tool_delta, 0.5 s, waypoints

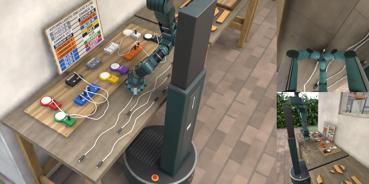R -5 1338 1311, 0 100 0, 84 0 -55, 11, tips 0 -17 136, 10 6 136, -11 7 136. Base. Camera 1346, 1 71 70, 100 -1 0

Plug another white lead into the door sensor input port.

R500500505500500500489t500507496i493496495m507496495 B500500500
